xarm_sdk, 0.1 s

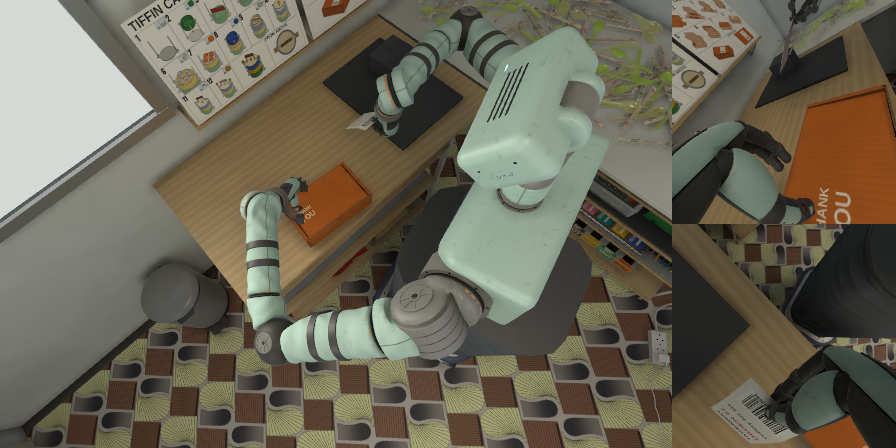R 404 -175 971, 73 -23 -65, -62 19 -76, 0, tips 12 32 104, 16 40 105, 4 41 104. L 485 89 888, -12 -12 -99, -38 92 -7, 41, tips 13 -13 104, 17 -66 105, 3 -66 105. Base. Camera 119 337 1764, 26 -25 -93, -84 -54 -9
right.set_servo_cartesian([404.5, -174.8, 971.3, -130.4, -0.2, -107.1])
right.set_gripper_position(0)
right.move_thumb(12.3, 31.9, 104.0)
right.move_index(16.2, 40.3, 104.6)
right.move_middle(4.2, 40.9, 104.5)
left.set_servo_cartesian([485.2, 88.7, 888.2, -176.2, -9.1, -158.4])
left.set_gripper_position(435)
left.move_thumb(13.0, -12.5, 104.1)
left.move_index(17.3, -66.5, 105.0)
left.move_middle(3.4, -66.3, 105.5)
base.move(0.0, 0.0, 0.0)

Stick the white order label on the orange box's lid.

right.set_servo_cartesian([402.2, -116.2, 975.5, -132.0, 0.0, -108.1])
right.move_thumb(13.7, 42.5, 99.5)
right.move_index(16.3, 34.0, 102.0)
right.move_middle(4.2, 37.1, 102.5)
left.set_servo_cartesian([509.7, 88.7, 888.4, -178.2, -3.7, -173.7])
left.move_thumb(12.3, -12.9, 104.1)
left.move_index(17.2, -66.3, 105.0)
left.move_middle(3.6, -66.9, 105.4)
base.move(-0.1, 0.2, 0.0)
